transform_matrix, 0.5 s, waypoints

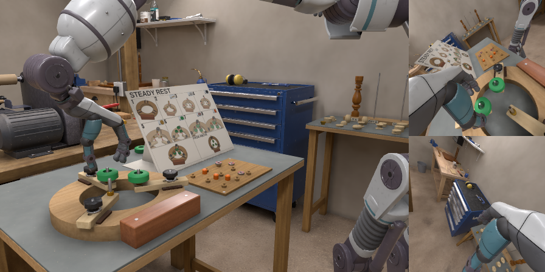R 599 54 573, 0 0 -100, 100 0 0, 119, tips 21 -14 152, 30 130 154, 6 130 155. L -89 876 117, 0 1 -100, -77 64 0, 62, tips 22 -17 153, 34 -99 155, 9 -100 155. Base. Camera -887 663 373, 97 -5 -24, -5 -100 0
right matrix: 0.000 1.000 0.003 0.599 1.000 0.000 -0.001 0.054 -0.001 0.003 -1.000 0.573; gripper: 0.119; thumb: 0.021 -0.014 0.152; index: 0.030 0.130 0.154; middle: 0.006 0.130 0.155
left matrix: -0.642 -0.767 0.004 -0.089 -0.767 0.642 0.010 0.876 -0.010 0.003 -1.000 0.117; gripper: 0.062; thumb: 0.022 -0.017 0.153; index: 0.034 -0.099 0.155; middle: 0.009 -0.100 0.155
base: 0.000 0.000 0.000

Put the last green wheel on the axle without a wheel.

right matrix: -0.001 1.000 0.003 0.599 1.000 0.001 -0.001 0.053 -0.001 0.003 -1.000 0.573
left matrix: -0.679 -0.734 0.009 -0.046 -0.734 0.679 0.001 0.864 -0.007 -0.006 -1.000 0.258; gripper: 0.070; thumb: 0.021 -0.013 0.153; index: 0.034 -0.103 0.155; middle: 0.009 -0.103 0.155
